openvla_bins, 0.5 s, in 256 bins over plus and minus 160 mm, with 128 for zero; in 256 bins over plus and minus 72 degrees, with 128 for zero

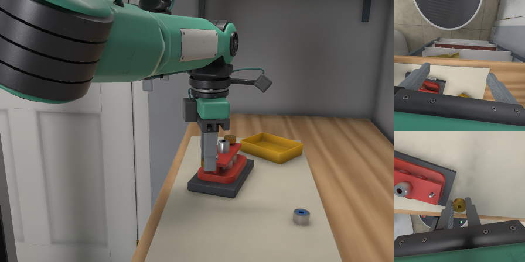R 21 53 779, -1 95 31, 16 31 -94, 22. L -91 -115 987, -1 95 31, 23 -30 93, 110. Camera 382, 1 -95 -31

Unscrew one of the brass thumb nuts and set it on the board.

124 173 131 128 128 128 0 128 128 128 128 128 128 255
